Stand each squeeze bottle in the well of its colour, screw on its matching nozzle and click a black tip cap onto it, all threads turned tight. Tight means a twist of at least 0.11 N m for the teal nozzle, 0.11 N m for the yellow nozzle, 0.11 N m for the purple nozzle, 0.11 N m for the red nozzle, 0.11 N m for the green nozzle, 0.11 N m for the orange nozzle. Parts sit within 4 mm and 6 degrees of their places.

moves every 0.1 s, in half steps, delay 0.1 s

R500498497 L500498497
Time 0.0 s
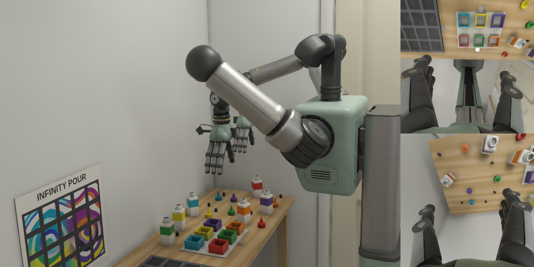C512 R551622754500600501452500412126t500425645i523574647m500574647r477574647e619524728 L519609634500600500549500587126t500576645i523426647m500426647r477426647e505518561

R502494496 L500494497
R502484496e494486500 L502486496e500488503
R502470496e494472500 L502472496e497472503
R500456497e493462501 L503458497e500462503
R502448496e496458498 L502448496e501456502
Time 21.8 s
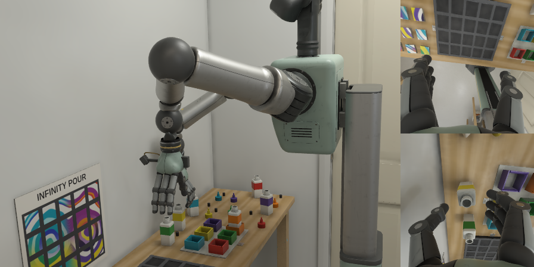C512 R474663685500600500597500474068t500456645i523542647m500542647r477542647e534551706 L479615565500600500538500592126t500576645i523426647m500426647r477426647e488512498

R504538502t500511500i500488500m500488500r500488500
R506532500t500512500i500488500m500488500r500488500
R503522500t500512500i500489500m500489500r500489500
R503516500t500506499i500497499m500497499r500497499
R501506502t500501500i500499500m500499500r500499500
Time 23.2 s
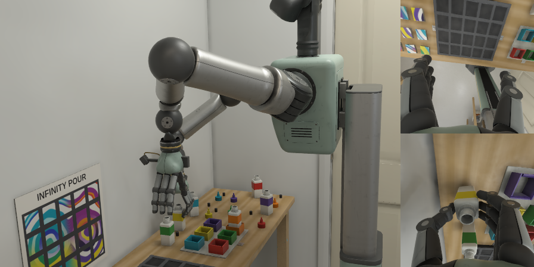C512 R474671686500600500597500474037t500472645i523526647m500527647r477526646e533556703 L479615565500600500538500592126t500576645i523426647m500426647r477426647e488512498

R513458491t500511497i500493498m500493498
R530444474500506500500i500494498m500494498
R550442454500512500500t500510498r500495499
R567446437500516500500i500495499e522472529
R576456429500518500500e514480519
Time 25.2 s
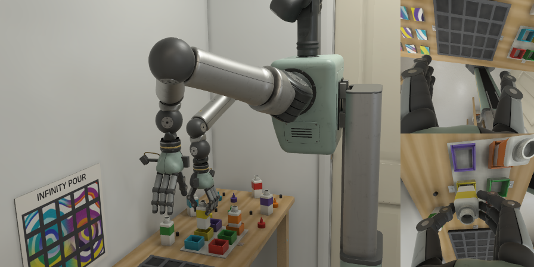C512 R499661661500600500591500458037t500471645i523527647m500527646r477526647e538552711 L479615565500600500538500592126t500576645i523426647m500426647r477426647e488512498

R501528502
R503532500
R502534499
R502526499
R503516500
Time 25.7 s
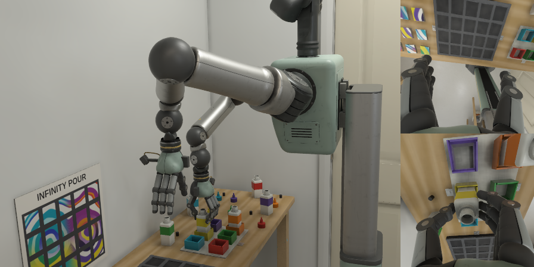C512 R499669661500600500591499458037t500471645i523527647m500527646r477526647e538558709 L479615565500600500538500592126t500576645i523426647m500426647r477426647e488512498

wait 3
Rt500511498i500494499m500494499r500494499
hold
hold
R503500500501502502500t500505498i500497499m500497499r500497499
Rt500500499i500499500m500499500r500499500
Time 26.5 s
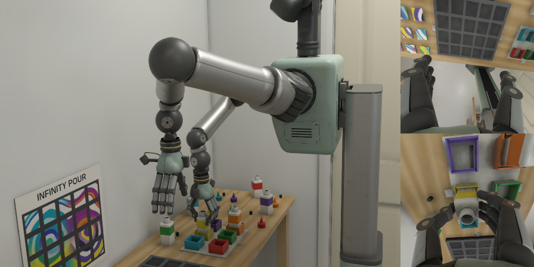C512 R499670661500600500591500458037t500472645i523527647m500527647r477526647e538558709 L479615565500600500538500592126t500576645i523426647m500426647r477426647e488512498

R503500500500500500500t500499500i500501500m500501500r500501500
R501500502500498500500
R501498502t500499500i500502500m500502500r500502500
Ri500502500m500502500
R503494500t500495500i500506500m500505500r500506500
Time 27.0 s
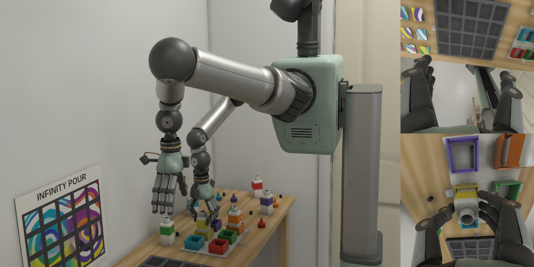C512 R499670661500600500591500458041t500469645i523528647m500528647r477528647e538558709 L479615565500600500538500592126t500576645i523426647m500426647r477426647e488512498

R503488500t500492500i500508500m500508500r500509500
R503472500t500489500i500511500m500511500r500511500
R501458502t500488500i500511500m500512500r500512500
R492448499t500489500i500511500m500511500r500511500
R479444494
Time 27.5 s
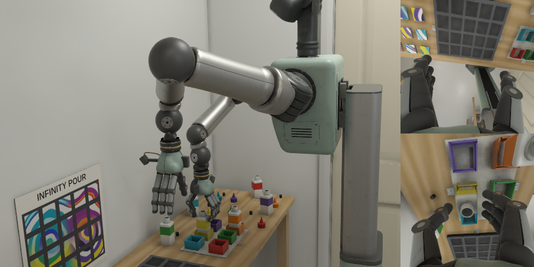C512 R498663661500600500591500458064t500459645i523540647m500540647r477540647e538553710 L479615565500600500538500592126t500576645i523426647m500426647r477426647e488512497

R454448487500496500500
R429456482500494500500
R409468478500494500500e452478441
R402484476500494500500e447488427
R409500478500494500500
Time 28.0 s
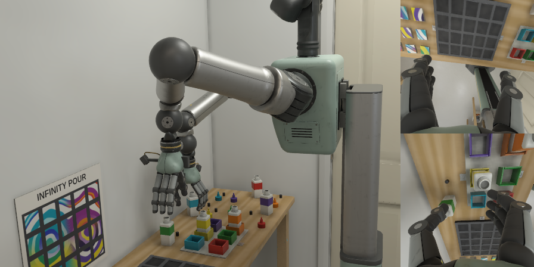C512 R481652657500600500592500461075t500453645i523546647m500546647r477546647e528547698 L479615565500600500538500592126t500576645i523426647m500426647r477426647e488512498

R426512482500496500500
R450518488
R468520493500498503500
R486512499
hold
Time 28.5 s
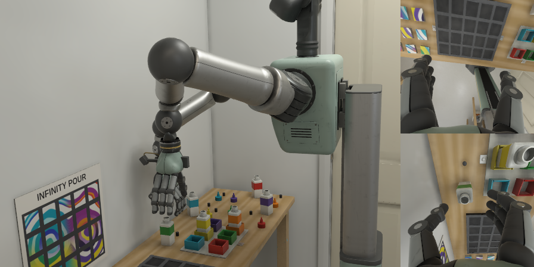C512 R464656653500600500593500464075t500453645i523546647m500546647r477546647e522551686 L479615564500600500538500592126t500576645i523426647m500426647r477426647e488512498

L504498502
hold
hold
hold
hold
R506498500
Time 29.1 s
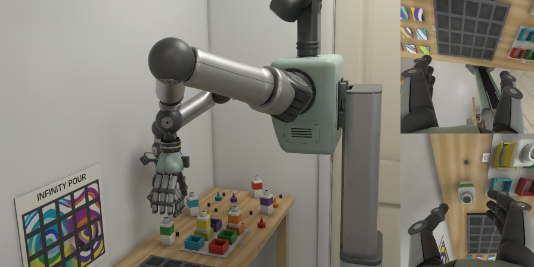C512 R464656653500600500593500464075t500453645i523546647m500546647r477546647e522551686 L479615565500600500538500592126t500576645i523426647m500426647r477426647e488512498

hold
R504498502
hold
hold
R503516503500498500500t500504500i500497500m500497500r500497500
R503534503t500507500i500493500m500493500r500493500
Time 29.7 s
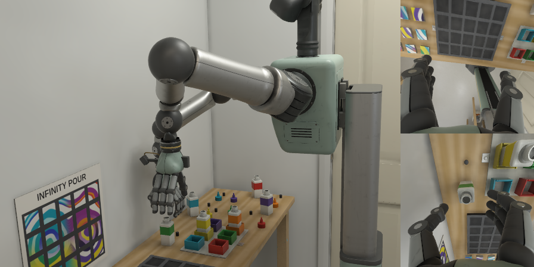C512 R464657653500600500594500465074t500453645i523546647m500546647r477546647e522551686 L479615565500600500538500592126t500576645i523426647m500426647r477426647e488512498

R504546502500498500500t500511500i500490500m500490500r500490500
R501544502500498500500t500512500i500488500m500488500r500489500
R504540502500498500500t500512500i500488500m500488500r500488500
R503528500t500512500i500488500m500488500r500488500
R503522500t500503500i500498500m500498500r500498500
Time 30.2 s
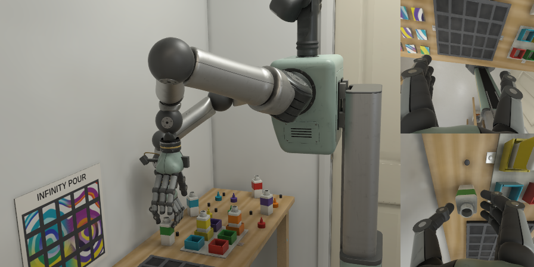C512 R464668653500600500594500466048t500466645i523532647m500532647r477532647e521558682 L479615565500600500538500592126t500576645i523426647m500426647r477426647e488512498

R504514502t500511498i500494499m500495499r500494499
R504508502t500501500i500498500m500498500r500498500
Rt500503500i500498500m500498500r500498500
Rt500508498i500496499m500495499r500496499
Rt500515496i500492498m500492498r500492498
Rt500515495
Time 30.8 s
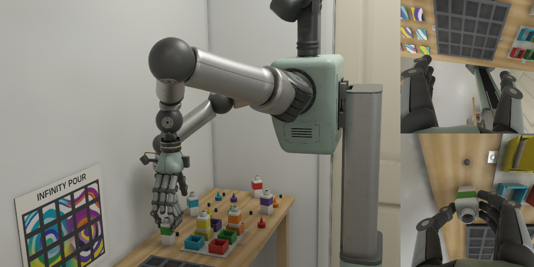C512 R464671653500600500594500466037t500473645i523527646m500528646r477527646e522560681 L479615565500600500538500592126t500576645i523426647m500426647r477426647e488512498

Ri500492498m500491498r500492498
Rt500513496
Rm500492499
R506496500t500512497
R511480498i500493499
R523460496r500493499
R550448488500502500500
R578448480t500512497
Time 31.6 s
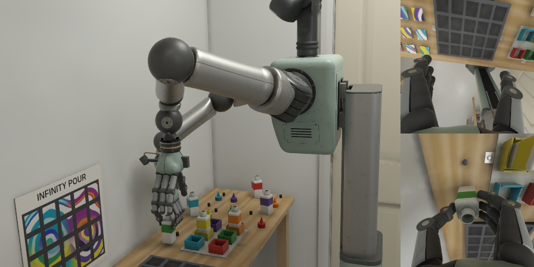C512 R468665652500600500594500466037t500472645i523527647m500527647r477527646e523556688 L479615565500600500538500592126t500576645i523426647m500426647r477426647e488512498

R598448479500504500500m500493499e526468560
R609446477500506500500t500511497
R616454481499506498500i500494498m500494498r500494498
R622460485499506498500
R623472492500506497500t500510498i500494499r500495499
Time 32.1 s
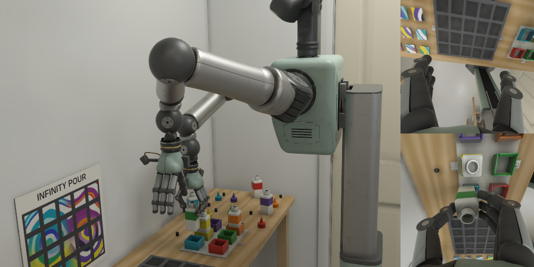C512 R495652646499600500592501462037t500472645i523527646m500527647r477527647e532549704 L479615565500600500538500592126t500576645i523426647m500426647r477426647e488513497

R619486500502506499500e530500538
R600506511t500511497r500494499e530506535
R574522521499502498500e531516529
R541534526499502498500e527520525
R511534525499502498500
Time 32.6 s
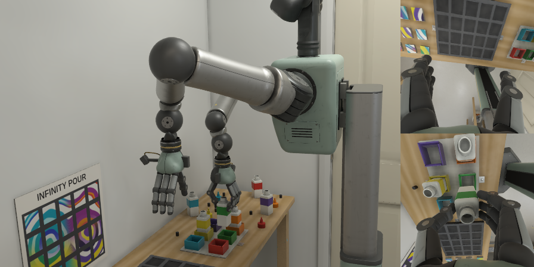C512 R521653649499600500591501458037t500472645i523527647m500527646r477527646e540552713 L479615565500600500538500592126t500576645i523426647m500426647r477426647e488513498

R499520514
hold
R503500500
hold
hold
